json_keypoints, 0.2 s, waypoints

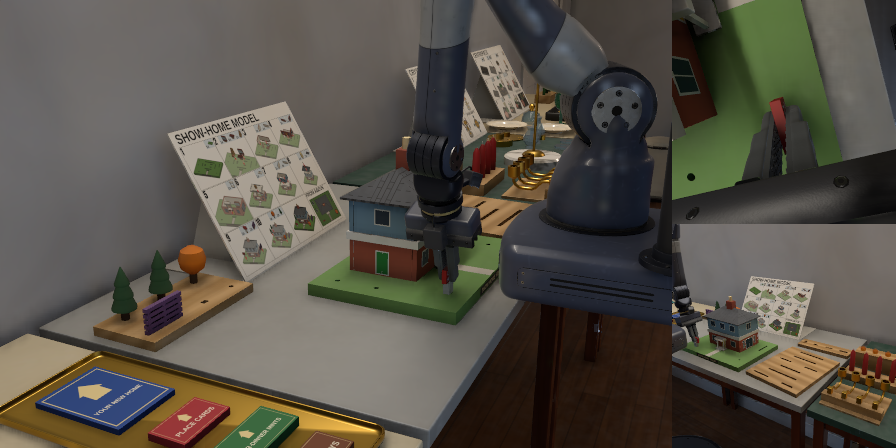R 281 18 59, -2 -31 -95, -100 4 1, 7. Base. Camera -77 1117 509, 44 -85 -30, -89 -45 -1
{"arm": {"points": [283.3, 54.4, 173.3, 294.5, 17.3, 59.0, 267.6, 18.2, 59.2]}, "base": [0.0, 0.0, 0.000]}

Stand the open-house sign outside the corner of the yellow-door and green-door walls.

{"arm": {"points": [283.2, 55.0, 173.3, 301.0, 17.2, 59.1, 261.1, 18.7, 59.4]}, "base": [0.0, 0.5, 0.000]}
